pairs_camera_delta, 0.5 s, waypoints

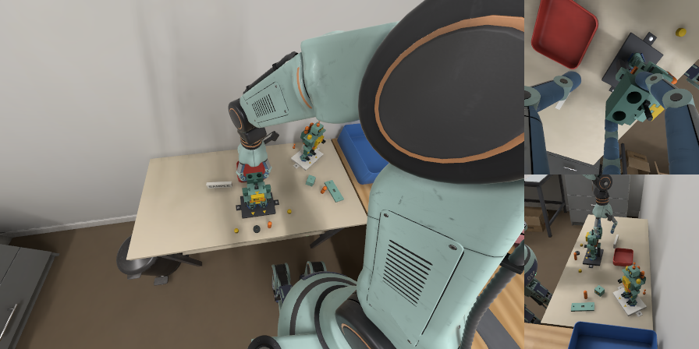R -29 -13 617, 0 52 85, 16 84 -51, 69, tips 0 -47 147, 35 20 153, -36 20 152. Base. Camera 705, 0 -53 -85

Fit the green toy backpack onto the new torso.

position x=+0 y=+4 z=+7 grip=-15 thumb thumb_x=+0 thumb_y=+0 thumb_z=+0 index index_x=-6 index_y=-1 index_z=+0 middle middle_x=+6 middle_y=-1 middle_z=-1
